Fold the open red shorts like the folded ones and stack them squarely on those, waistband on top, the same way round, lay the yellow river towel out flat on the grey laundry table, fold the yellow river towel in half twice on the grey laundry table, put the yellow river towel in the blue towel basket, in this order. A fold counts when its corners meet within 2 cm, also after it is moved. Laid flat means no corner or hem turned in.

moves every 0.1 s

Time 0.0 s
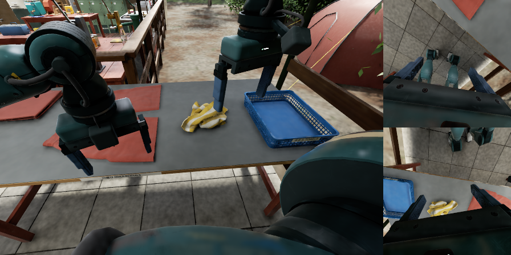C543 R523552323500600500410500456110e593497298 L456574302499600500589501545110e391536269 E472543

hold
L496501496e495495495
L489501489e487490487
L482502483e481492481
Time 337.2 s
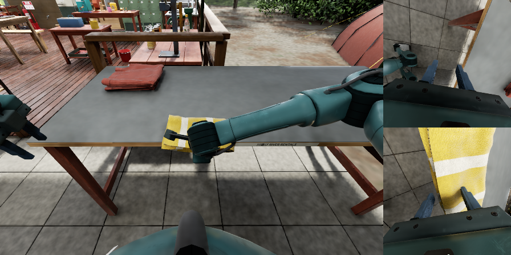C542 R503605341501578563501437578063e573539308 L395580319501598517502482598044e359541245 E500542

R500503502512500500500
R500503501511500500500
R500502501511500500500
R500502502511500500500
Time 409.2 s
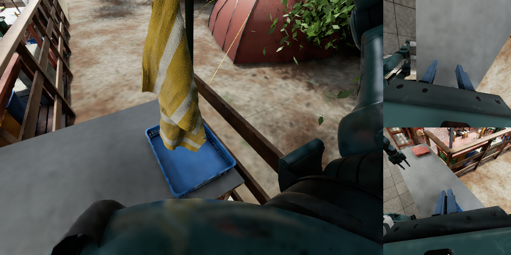C548 R479501342419557511498479598003e578520327 L365578264492598516456482588044e368539181 E472548

E535465
E543457
E534466
hold
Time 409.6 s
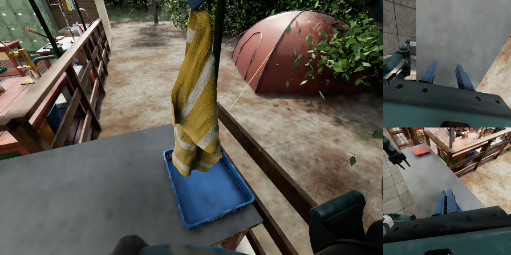C539 R496504342421557523513479597003e592523311 L372582282495598517470482594044e362542201 E481539

hold
hold
hold
hold
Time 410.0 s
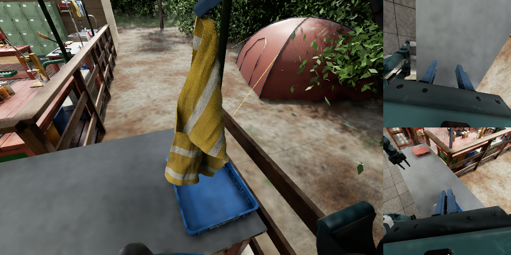C538 R498505342422557525515479597003e594524309 L373582284495598517472482594044e361543203 E482538

hold
hold
hold
hold
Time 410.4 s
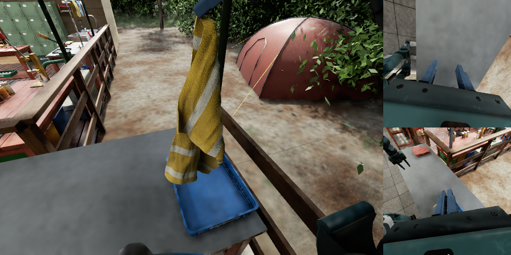C538 R498505342422557525515479597003e594524309 L373582284495598517472482594044e361543203 E482538

hold
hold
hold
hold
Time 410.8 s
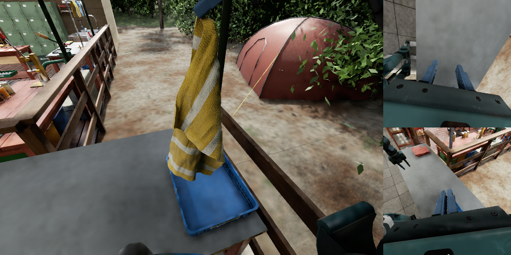C538 R498505342422557525515479597003e594524309 L373582284495598517472482594044e361543203 E482538

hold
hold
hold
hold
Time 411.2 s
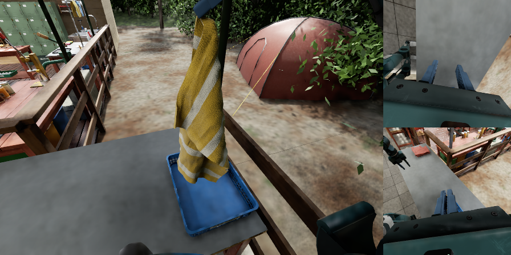C538 R498505342422557525515479597003e594524309 L373582284495598517472482594044e361543203 E482538

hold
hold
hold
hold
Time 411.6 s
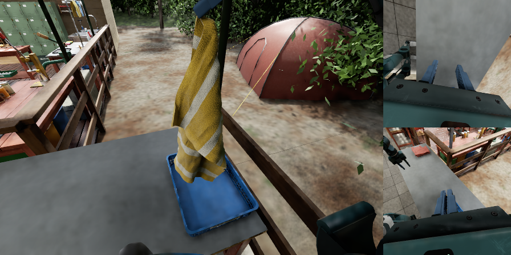C538 R498505342422557525515479597003e594524309 L373582284495598517472482594044e361543203 E482538

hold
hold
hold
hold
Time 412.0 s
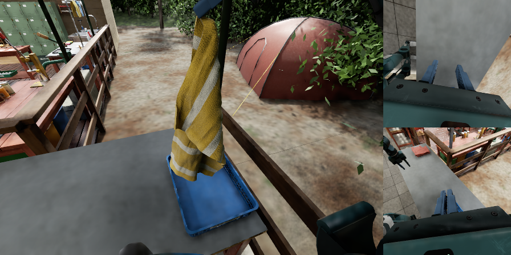C538 R498505342422557525515479597003e594524309 L373582284495598517472482594044e361543203 E482538

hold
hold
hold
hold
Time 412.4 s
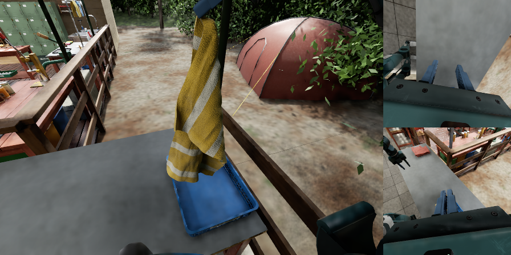C538 R498505342422557525515479597003e594524309 L373582284495598517472482594044e361543203 E482538

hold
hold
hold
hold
